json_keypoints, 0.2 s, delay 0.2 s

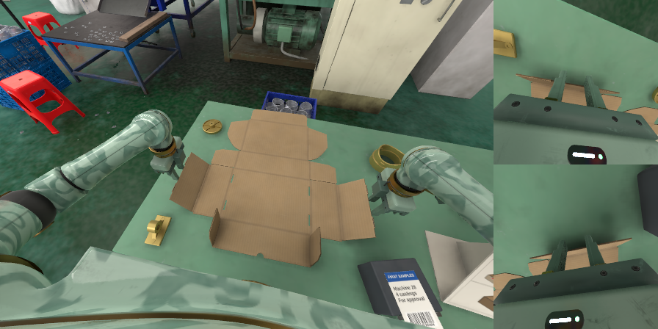R 421 -316 77, 1 -1 -100, -100 0 -1, 34. L 419 312 77, 3 1 -100, 100 2 3, 34. Base. Head 11 54. Camera 121 14 608, 57 11 -81, 20 -98 0
{"right": {"points": [419.6, -314.9, 197.0, 448.3, -316.4, 77.4, 394.1, -316.3, 76.7]}, "left": {"points": [415.3, 310.1, 196.8, 445.8, 312.1, 77.7, 392.0, 311.2, 76.0]}, "base": [0.0, 0.0, 0.000], "head": [0.199, 0.951]}

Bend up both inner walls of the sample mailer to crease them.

{"right": {"points": [422.6, -296.5, 208.9, 448.9, -295.7, 88.7, 394.7, -296.2, 89.1]}, "left": {"points": [417.5, 291.8, 209.1, 446.0, 291.3, 89.5, 392.1, 290.9, 88.8]}}
